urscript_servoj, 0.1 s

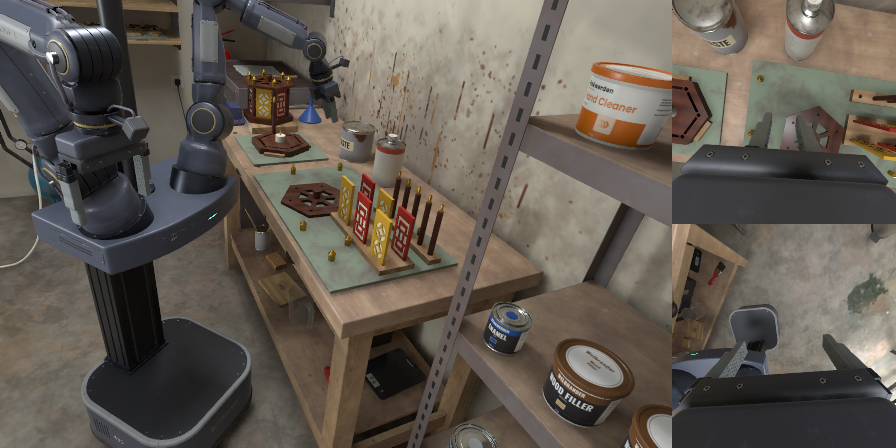R joints 9 -7 3 102 -20 84 -4, 330 -331 1187, 0 0 -100, 0 -100 0, 110. L joints 21 -11 -15 111 -31 51 30, 293 504 1126, 19 28 -94, 82 -57 0, 34. Torso joints 577. Base. Camera 896 -730 1546, -35 79 -51, 89 45 10
servoj([0.1606, -0.1211, 0.0610, 1.7756, -0.3429, 1.4577, -0.0646]) # right
rq_move(0) # right
servoj([0.3633, -0.1956, -0.2655, 1.9327, -0.5383, 0.8983, 0.5246]) # left
rq_move(177) # left
set_torso([0.577])
set_base([0.000, 0.000, 0.0000])

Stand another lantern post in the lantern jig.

servoj([0.3046, -0.1067, -0.1913, 1.8898, -0.5422, 0.9020, 0.5539]) # left
set_base([0.000, 0.000, -0.0004])
